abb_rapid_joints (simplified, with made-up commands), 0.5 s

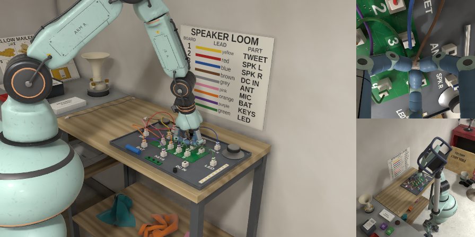R joints 25 40 112 41 14 -20, 463 -196 27, 24 1 -97, 70 -70 17, 8, tips 0 -13 132, 10 7 132, -8 5 131. Torso joints 306. Base. Camera -412 -900 603, 69 61 -39, 67 -74 2
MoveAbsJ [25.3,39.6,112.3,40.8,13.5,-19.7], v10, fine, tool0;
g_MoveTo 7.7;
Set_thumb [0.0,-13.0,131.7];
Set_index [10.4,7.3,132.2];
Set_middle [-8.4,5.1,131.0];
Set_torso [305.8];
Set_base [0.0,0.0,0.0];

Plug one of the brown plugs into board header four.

MoveAbsJ [25.8,40.6,106.5,27.7,25.0,-13.0], v150, fine, tool0;
g_MoveTo 0.0;
Set_thumb [0.0,-8.0,129.9];
Set_index [3.3,1.5,127.4];
Set_middle [-3.9,2.1,128.0];
Set_base [0.0,0.1,0.0];
